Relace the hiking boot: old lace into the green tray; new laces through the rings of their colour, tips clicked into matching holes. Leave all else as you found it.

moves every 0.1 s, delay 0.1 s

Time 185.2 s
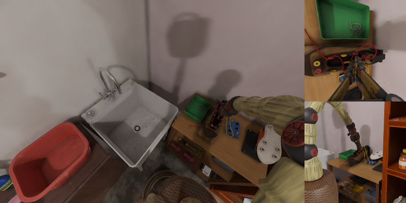C554 R627675352527591533556458571000e571542260 E539554

hold
hold
hold
hold
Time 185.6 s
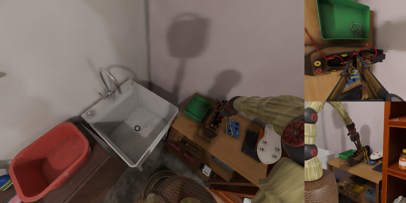C554 R627674352527591533556458571021e571542261 E539554

hold
R501499499
R503499497
R505499495
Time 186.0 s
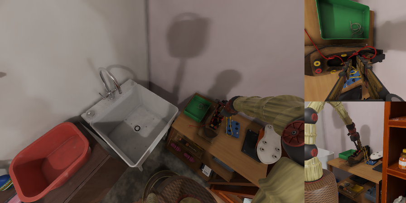C554 R628674352527591533556458571024e571542261 E539554

R506499494
R507499493
R507499494500501500500
hold
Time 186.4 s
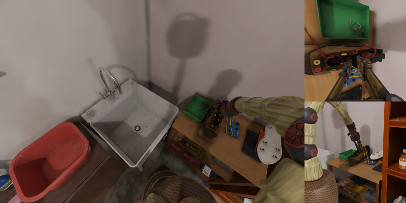C554 R629674351526591533556458571024e572542259 E539554

hold
R504499495
R502499497
R500499499
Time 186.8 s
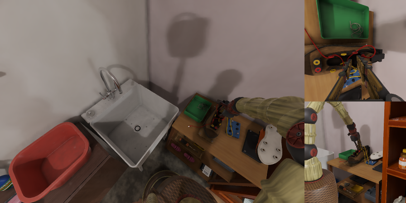C554 R629674351526590534556457571024e573542259 E539554

R499499500499501499504
R499499500
hold
hold
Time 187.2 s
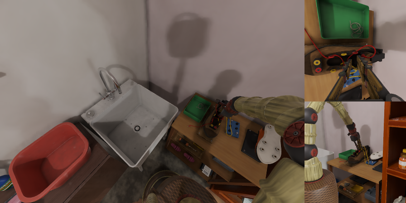C554 R628674352526591533556458571024e571542260 E539554

hold
hold
hold
hold
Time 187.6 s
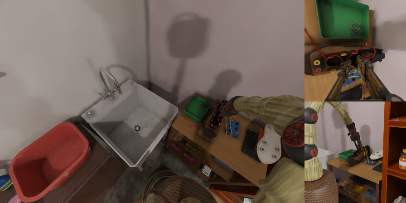C554 R628674352527591532557458571028e571542260 E539554

hold
R498499498
R497500497
R497499496
